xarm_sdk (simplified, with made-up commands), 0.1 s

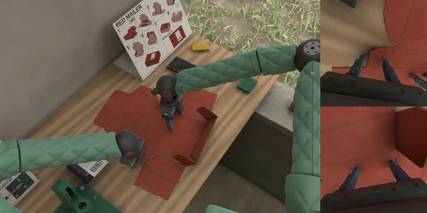R 705 -177 16, -13 -12 -98, 66 -75 0, 80. L 599 35 22, 17 -20 -97, 63 -73 26, 50. Base. Camera 41 175 1149, 54 -23 -81, -40 -92 0
right.set_servo_cartesian([704.6, -176.8, 16.1, 179.9, 10.3, 41.0])
right.set_gripper_position(617)
left.set_servo_cartesian([598.9, 35.4, 21.8, 164.8, -0.1, 40.9])
left.set_gripper_position(388)
base.move(0.0, 0.0, 0.0)

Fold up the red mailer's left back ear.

right.set_servo_cartesian([704.8, -176.9, 1.7, 179.8, 10.0, 40.9])
right.set_gripper_position(618)
left.set_servo_cartesian([602.6, 31.5, 20.5, 164.9, -0.2, 40.9])
base.move(-0.1, 0.1, 0.1)
